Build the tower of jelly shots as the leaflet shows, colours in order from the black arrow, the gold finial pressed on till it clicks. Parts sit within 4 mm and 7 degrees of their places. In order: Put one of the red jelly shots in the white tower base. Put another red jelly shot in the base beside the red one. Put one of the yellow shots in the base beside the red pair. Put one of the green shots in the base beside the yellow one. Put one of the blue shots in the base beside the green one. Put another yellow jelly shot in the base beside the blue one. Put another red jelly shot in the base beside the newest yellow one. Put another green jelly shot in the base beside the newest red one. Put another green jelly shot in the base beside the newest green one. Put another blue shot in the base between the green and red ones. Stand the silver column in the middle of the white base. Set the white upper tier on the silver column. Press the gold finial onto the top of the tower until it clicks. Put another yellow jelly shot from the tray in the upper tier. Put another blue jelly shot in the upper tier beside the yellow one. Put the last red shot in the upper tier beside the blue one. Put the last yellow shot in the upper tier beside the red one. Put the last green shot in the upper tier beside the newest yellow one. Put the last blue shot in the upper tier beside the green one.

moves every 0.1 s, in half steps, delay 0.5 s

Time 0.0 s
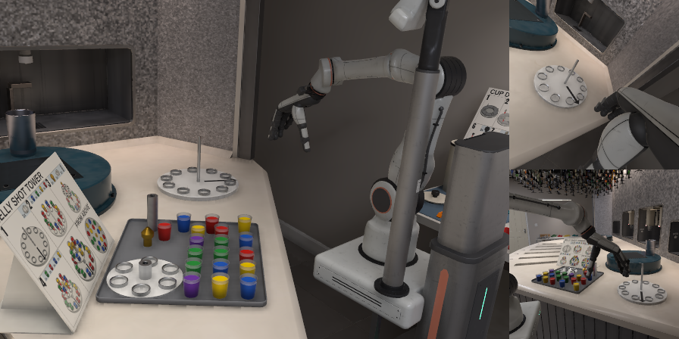C519 R537621690500600501433499574136t521485675i530648677m506649678r482650673l460647646e619545583

hold
Ri499500500m500497500
Ri497500500m500473498r500485502l500497502
Ri494500500m501438479r501441491l502469509
Ri493500499m502424446r502417458l509424494
Rm503447440r503432425l510415454
Rm502479459r502471436l506448436
R500500500r501495468l501487452
Rm500499491l500501483
Ri500501500r501500497l501502492
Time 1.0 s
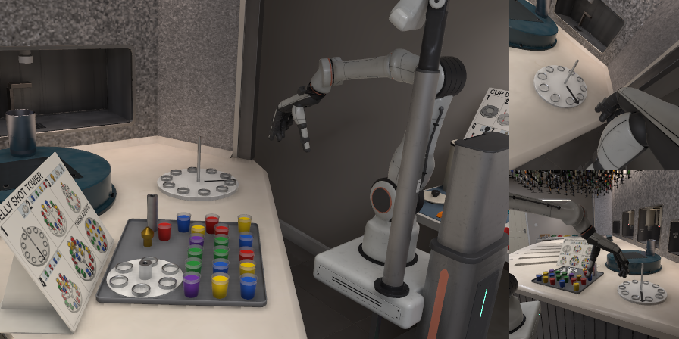C519 R537621690500600500433499574117t521484675i525648677m506598665r483605669l462624654e619545583

R499500497t500506501i500496500
R497500493500498500500t500511501i500490500
R487506482500492500500t500514501i500488500m500500499
R474514467498484499500t500513500i500489500
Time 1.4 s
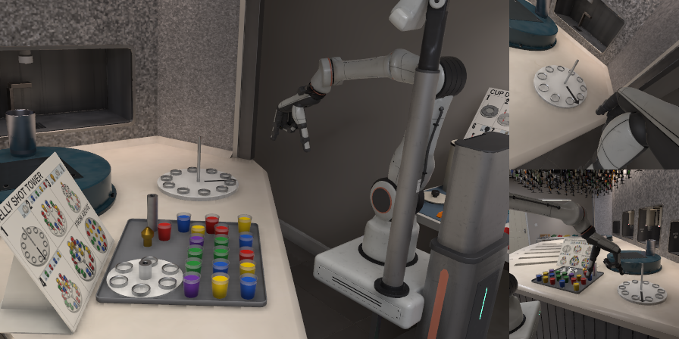C519 R537621690500600501433499574097t521484675i522643678m509562611r485557596l469554590e619545583

R460520448498478499500t500512500i500488500
R449526432500470500500t500512500i500488500
R444530424499466502500t500513500i500489500
R442530423499464502500t500512500i500488500
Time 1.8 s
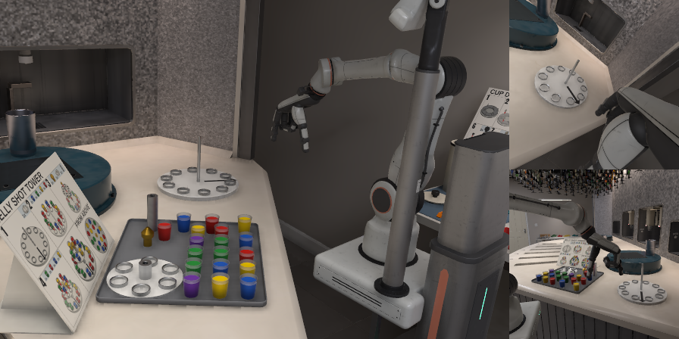C519 R536622689500600501432499573084t522493676i522635678m509562606r486557594l470556585e620545583

R443530426498464503500t500510500i500489500
R445528430498464503500t500510500i500495500
R449528432496462502500t500499500
R449526434496462502500t500507500i500490499m500500498r499500498l500500498
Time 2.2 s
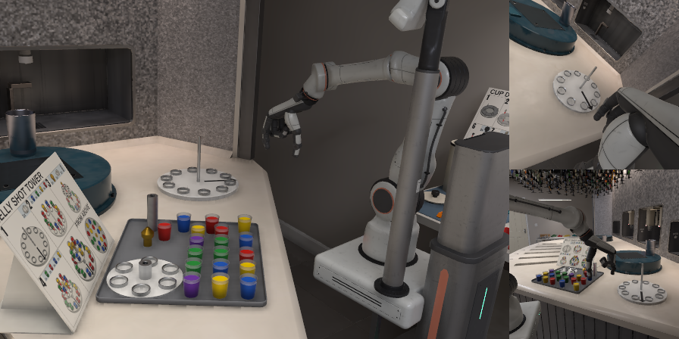C519 R527627677501600501419500559060t522509677i522619678m509562605r486557594l470556585e622545584

R451526436498464503500t500501500i500498500m500501500r499500500l500499500
R449526434498464503500t500501500i500499500m500500501r500500501l500500501
R449528432496464502500t500501500i500503500l500500501
R445530430496464502500i499501500
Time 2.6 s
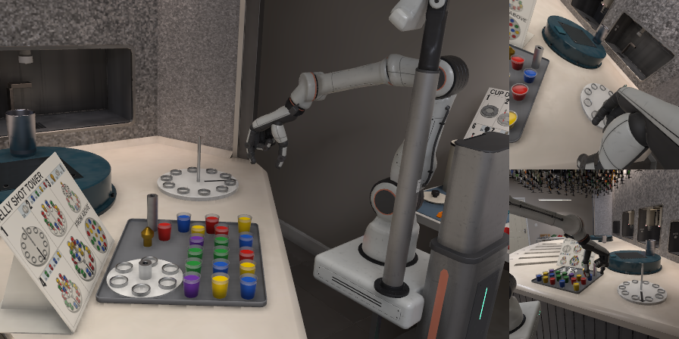C519 R514633661501600501406500534041t522523677i522609678m509562605r486557594l470556585e621544588

R443530426498464503500
R439530421498464503500
R439532421496468502500
R441532425496472502500
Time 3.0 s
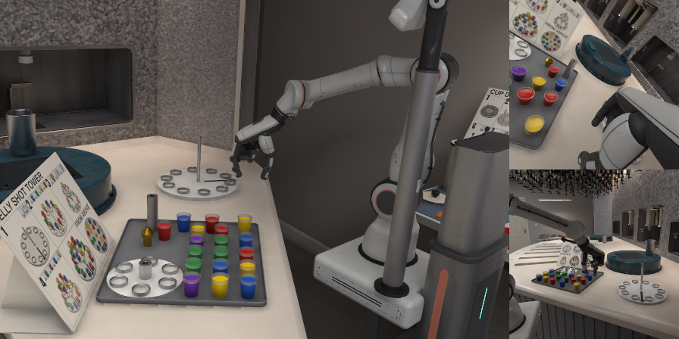C519 R503639646501600501400501506039t522524677i522606678m509562605r486557594l470555585e616543594

R451530436498476503500
R465528451498482503500
R481522471496490502500
R493514488
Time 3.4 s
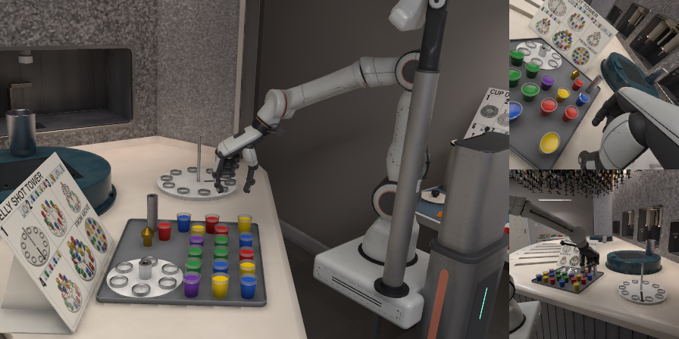C519 R490646629501600501402501479037t522526677i521607678m509562606r486557594l469555585e605543600

R498506499498500503500
hold
hold
hold
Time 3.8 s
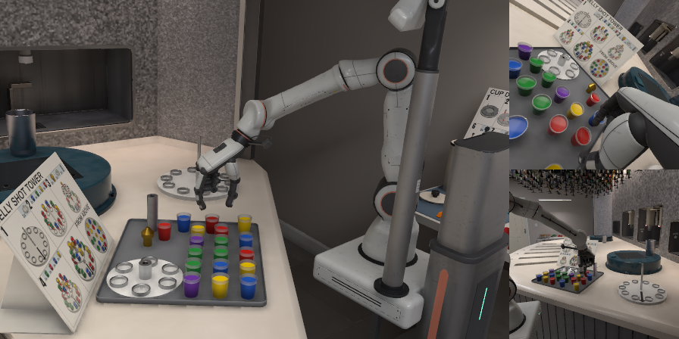C519 R480653616501600501407502463037t522526677i521607678m509562606r486557594l469555585e595544603

hold
hold
R504498500
R506496502
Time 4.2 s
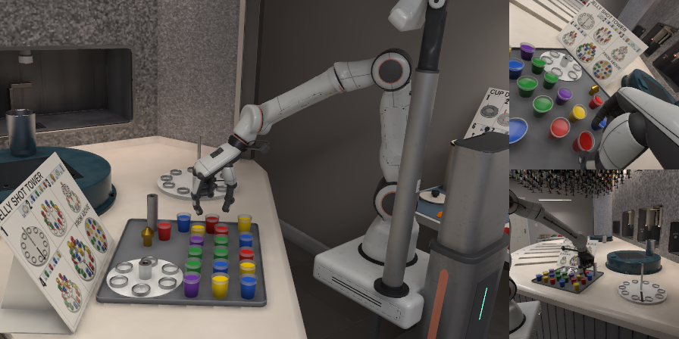C519 R479655615500600500407500462037t522526677i521607678m509562606r486557594l469555585e595544603

R504496500
hold
hold
R502502501
R502512504
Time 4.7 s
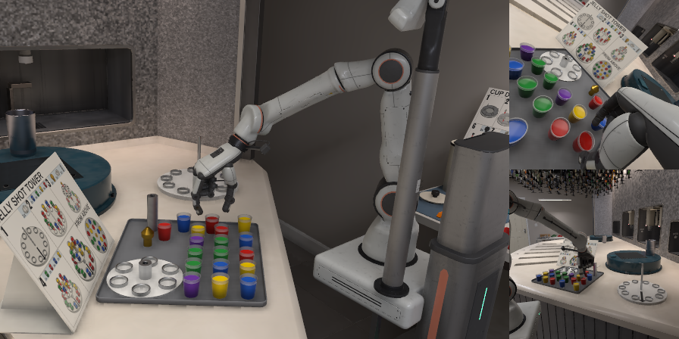C519 R479655616500600500407500462037t522526677i521607678m509562606r486557594l469555585e595544603

R501522506
R501528503
R502530501t500503500i500497500
R503522499t500506500i500495500
R503510499i500495500
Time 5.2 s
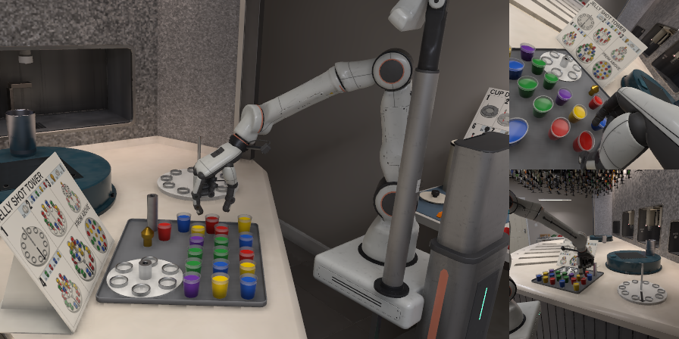C519 R479655616500600500407500462037t522526677i521607678m509562606r486557594l469555585e594544604

R503504499t500505500i500495500
R503502502t500504500i500495500
Rt500504500i500494500
Rt500504500i500494500
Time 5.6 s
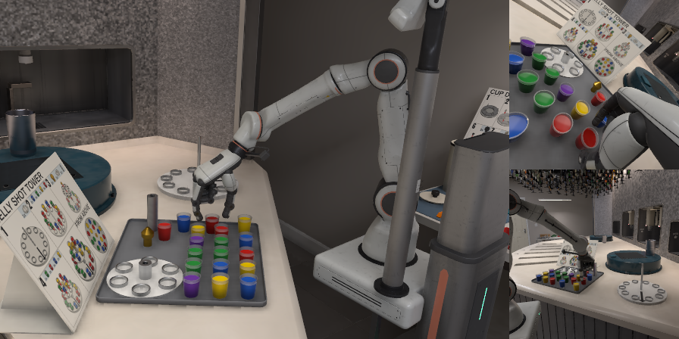C519 R479662616500600500407500462035t522527677i521605678m509562606r486557594l469555585e591545605

R503500499t500504500i500494500
Rt500505500i500494500
Rt500502499i500497499
Rt500506498i500493498m500500497r500501498l501500498
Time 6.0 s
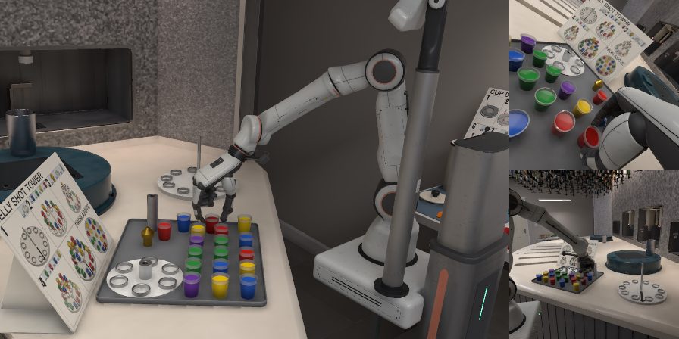C519 R479663616500600500407500462026t522534677i522599678m509561606r486557594l469555585e591545605

R502498501t501511497i501488496m500499495r500500496l501501496
R502494501t501513497i501488497r500500496
R502488501m500500495r500500496l501501496
R503472502m500500495r500500496l501501496
R505458508500502500500m500500496r500500496
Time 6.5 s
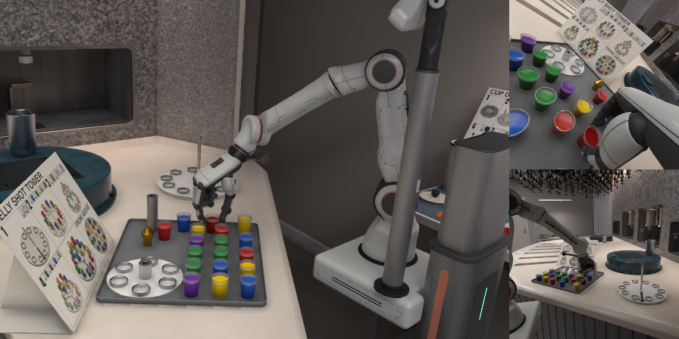C519 R479663616500600500407500462021t521536677i522595678m509562606r486557594l469555585e591545605

R509454530499506502500m500500496r500501496l500501497
R517460556500510500500i502488497m500500496r499501496l500501497
R522470581500516500500m500500496r499501496l500501497
R523482593500520500500m500501496r499501496l500501497
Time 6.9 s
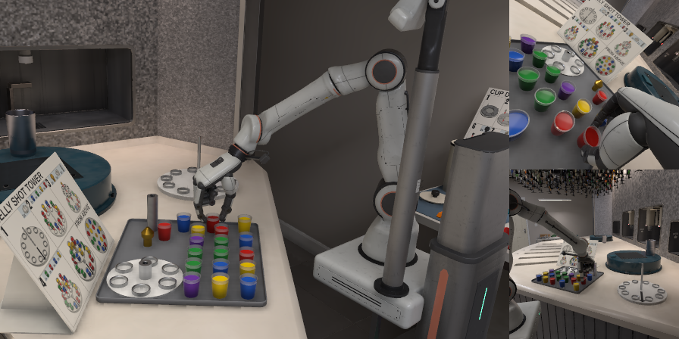C519 R479661616500600500407500462019t522537676i522594678m509561599r486557589l470557580e592544604

R526490600500522500500
R525492602501522498500
R521494604501524498500i501488497m500502498r500502499l500501499
R519496604501524498500
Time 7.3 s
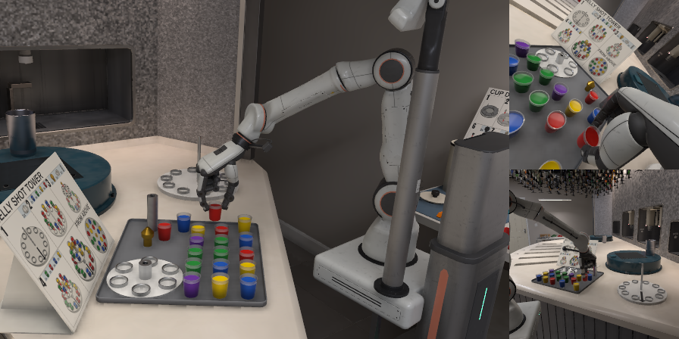C519 R481652625499600500405499468019t522537676i522594678m509561593r486558583l470558576e597544604

R515496602503526499500
R512494605503528499500
R510496604503528499500
R504496605503528499500
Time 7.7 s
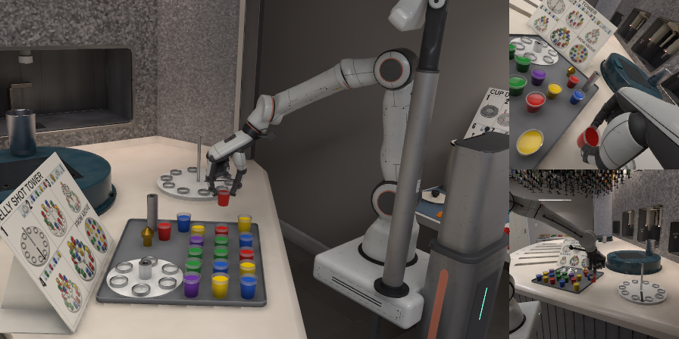C519 R486650647499600499401499484019t522537676i522594678m509562590r486559580l469559573e597544607

R500494604503526499500
R497494605503526499500
R494496603503524499500
R491496603504522500500
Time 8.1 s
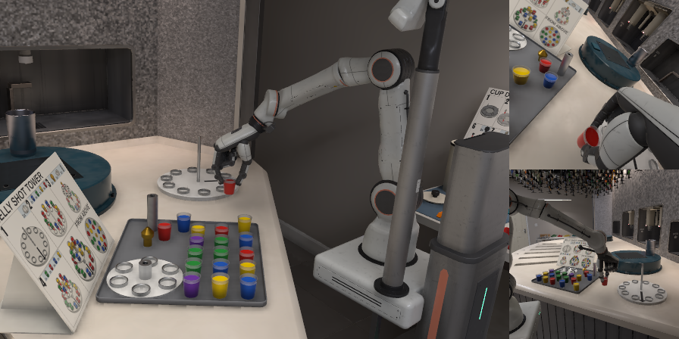C519 R489649670499600499400499505020t522537676i521594678m509564589r486560580l469560573e594545613

R488496604504522500500
R485494602504520500500
R484496599504518500500
R482500591504516500500
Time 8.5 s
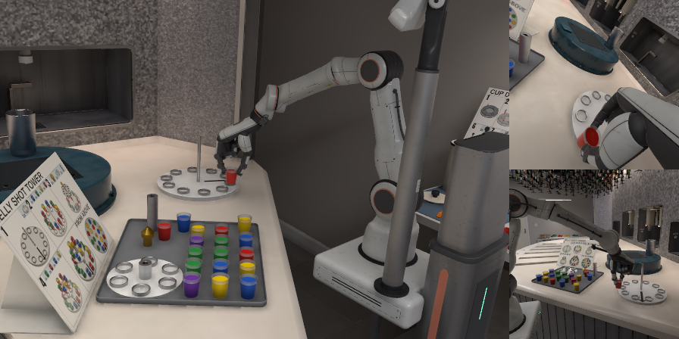C519 R489649693500600498403500524020t522537676i521594678m509564589r486560580l469560573e588548622

R487506572503514502500
R490512548502508501500
R495512523503504502500
R498510506
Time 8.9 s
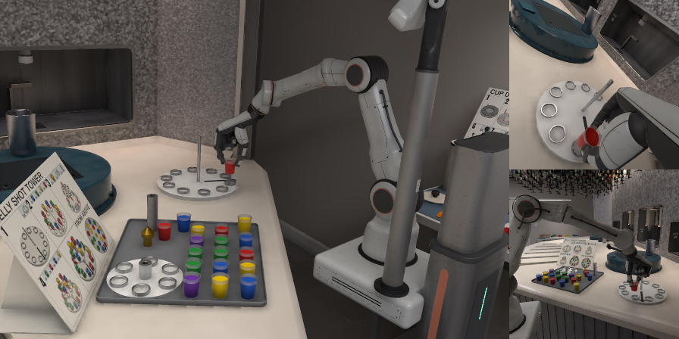C519 R486648716500600499408501539020t522537676i521594678m509564589r486560580l469560573e581555633

hold
hold
hold
Rt500512498r500501499
